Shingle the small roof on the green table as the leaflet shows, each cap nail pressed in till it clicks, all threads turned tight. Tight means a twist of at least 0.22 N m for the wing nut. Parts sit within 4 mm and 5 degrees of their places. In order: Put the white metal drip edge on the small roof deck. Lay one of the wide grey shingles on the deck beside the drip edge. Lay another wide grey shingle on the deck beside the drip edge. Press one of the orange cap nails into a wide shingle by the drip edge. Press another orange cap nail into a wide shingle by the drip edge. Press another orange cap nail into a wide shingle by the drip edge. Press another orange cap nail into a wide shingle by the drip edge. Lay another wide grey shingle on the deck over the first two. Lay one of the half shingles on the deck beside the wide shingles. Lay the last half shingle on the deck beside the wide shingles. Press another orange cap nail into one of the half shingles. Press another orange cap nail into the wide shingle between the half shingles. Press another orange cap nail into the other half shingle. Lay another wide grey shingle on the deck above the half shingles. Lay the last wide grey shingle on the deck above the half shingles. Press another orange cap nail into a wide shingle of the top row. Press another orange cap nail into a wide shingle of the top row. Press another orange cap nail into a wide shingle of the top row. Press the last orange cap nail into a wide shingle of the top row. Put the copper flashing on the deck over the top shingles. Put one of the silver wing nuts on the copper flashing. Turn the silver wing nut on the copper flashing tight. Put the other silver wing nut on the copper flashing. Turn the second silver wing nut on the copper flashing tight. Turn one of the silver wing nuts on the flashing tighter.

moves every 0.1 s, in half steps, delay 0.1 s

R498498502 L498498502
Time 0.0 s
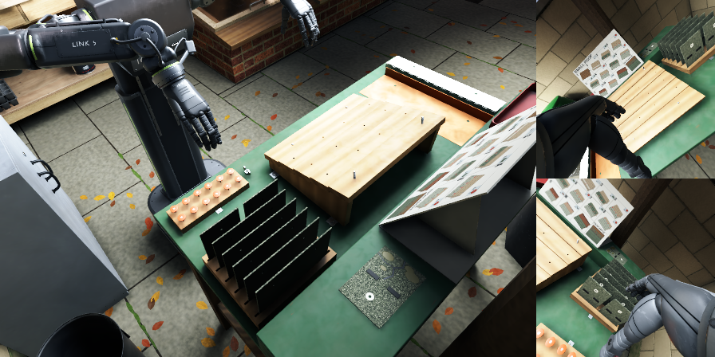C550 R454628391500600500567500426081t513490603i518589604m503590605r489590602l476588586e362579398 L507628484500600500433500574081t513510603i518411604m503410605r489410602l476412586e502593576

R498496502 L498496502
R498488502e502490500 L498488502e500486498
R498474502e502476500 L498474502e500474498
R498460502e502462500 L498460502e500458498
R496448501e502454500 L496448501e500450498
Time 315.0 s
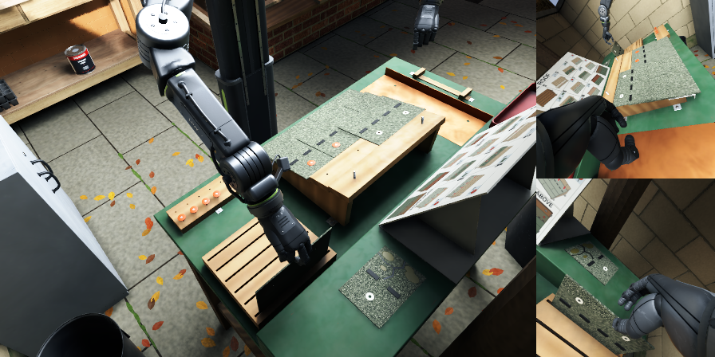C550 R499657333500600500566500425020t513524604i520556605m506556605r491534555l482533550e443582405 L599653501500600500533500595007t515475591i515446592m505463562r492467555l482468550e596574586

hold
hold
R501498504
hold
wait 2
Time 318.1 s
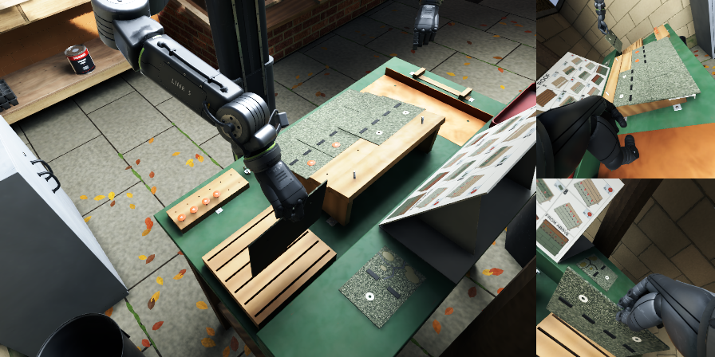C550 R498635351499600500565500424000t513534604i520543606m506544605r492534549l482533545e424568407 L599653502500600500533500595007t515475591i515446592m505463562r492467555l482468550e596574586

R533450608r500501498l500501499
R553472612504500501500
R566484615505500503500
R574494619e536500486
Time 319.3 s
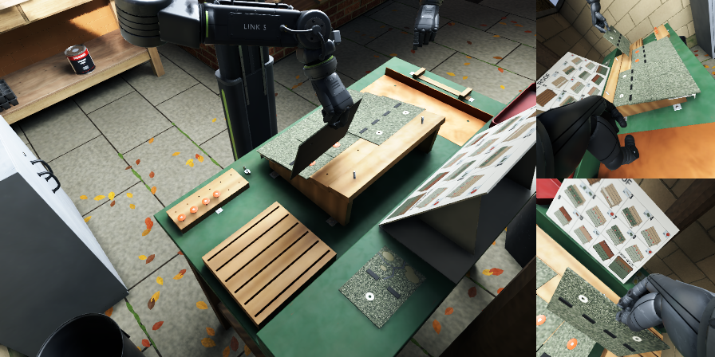C550 R525636403482596521563527427000t513534604i520543606m506544605r492535547l482535543e443568403 L599653501500600500533500595007t515475591i515446592m505463562r492467555l482468550e596574586

R520548568534498530500
R517550559531498525500
R514550548526500522500
R508544530517500514500
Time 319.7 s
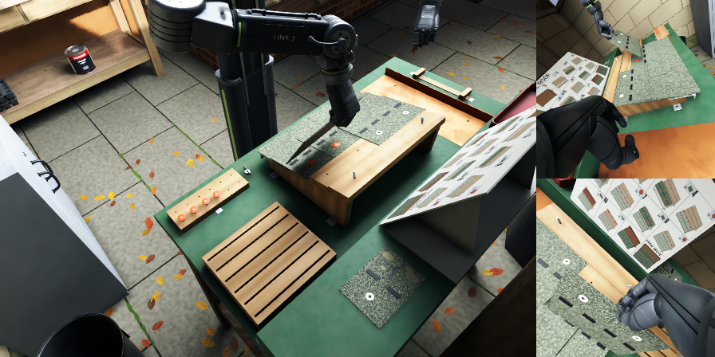C550 R528643413469588535558547433000t513534604i520543606m506544605r492535547l482535543e454572403 L600653502500600500533500595007t515475591i515446592m505463562r492467555l482468550e596574586

R502534517
hold
R498508502
hold
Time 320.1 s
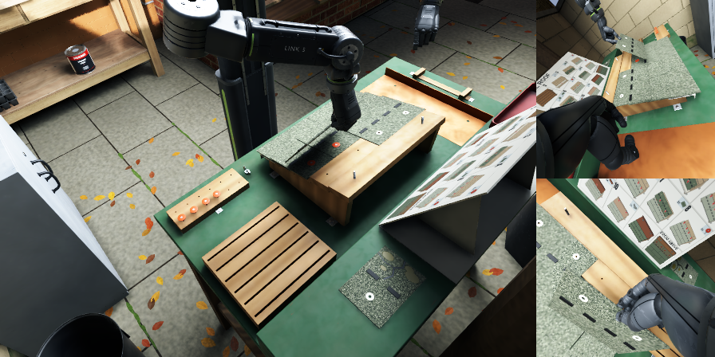C550 R528648415466586539556551435000t513534604i520543606m506544605r492535547l482535543e457575403 L599653502500600500533500595007t515475591i515446592m505463562r492467555l482468550e596574586

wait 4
R496498501
hold
R496498499
R496498499
hold
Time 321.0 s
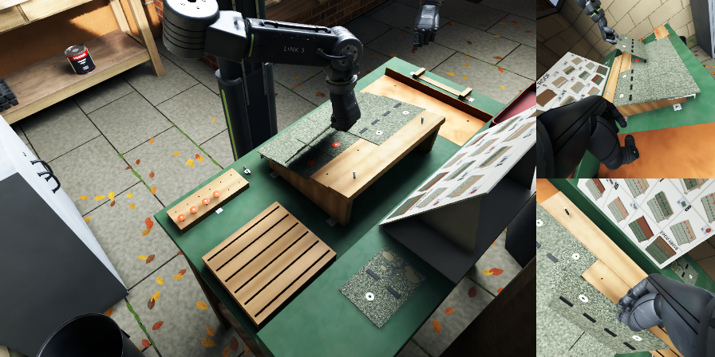C550 R528648414466586539556551435000t513534604i520543606m506544605r492535547l482535543e457575403 L599653502500600500533500595007t515475591i515446592m505463562r492467555l482468550e596574586

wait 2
R498500500500502500500
R501504496
R506508493498504502500
R508510492495506503500
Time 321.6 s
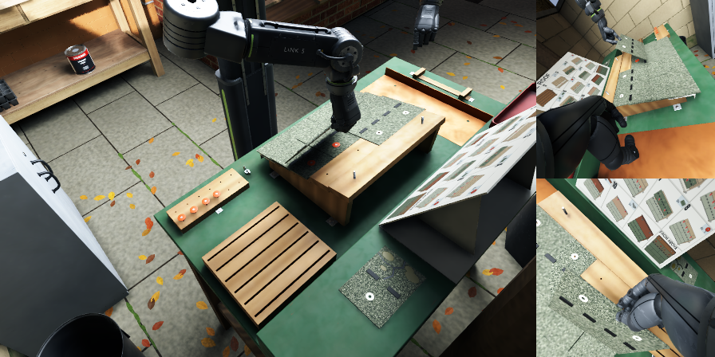C550 R529648414467586539556551434000t513534604i520543606m506544605r492535547l482535543e458575404 L599653502500600500533500595007t515475591i515446592m505463562r492467555l482468550e596574586

R508510492493506503500
R506508493496506501500
hold
hold
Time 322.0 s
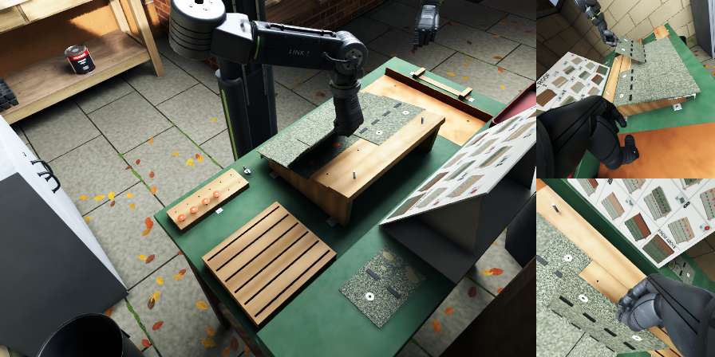C550 R530650412467587538553550431000t513534604i520543606m506544605r492535547l482535543e460576404 L599653502500600500533500595007t515475591i515446592m505463562r492467555l482468550e596574586

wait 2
R501502496498500500500t505529484i494482491m498487492r500501500
R507506489t504522489i495486493m499490494
R513516480t503517493i496488495m499493496
R520526474t502514494i496490495m498495497
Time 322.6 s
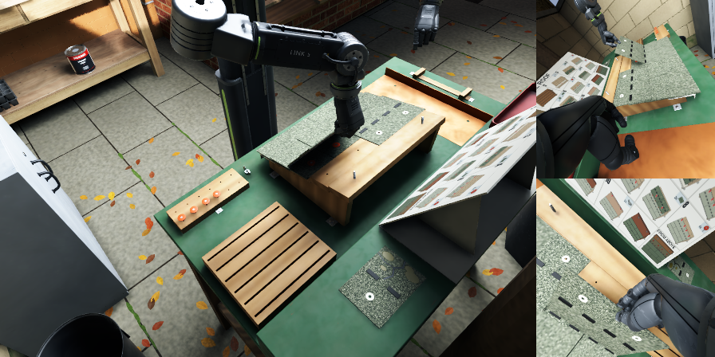C550 R531651411467587537553549431000t514533604i522542605m508544605r492536547l482535543e461577404 L599653502500600500533500595007t515475591i515446592m505463562r492467555l482468550e596574586

R523536468t501512496i495491496m497496498
R525542469t501510497i497492497m498496498
R523548468t501508497m499496498e540522513
R523552472t502507498i499493497
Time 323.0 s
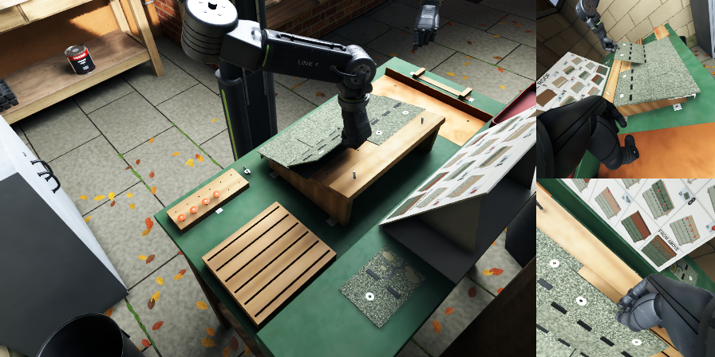C550 R536657406467587537552550431000t513533604i519544606m505545605r492536547l482535543e467581406 L600653502500600500533500595007t515475591i515446592m505463562r492467555l482468550e596574586

R520552476t502506498
R515550479i499493497m500496498
R510540484t501506498r500500501l500500501
R505528489t501504499i498494498m500497499
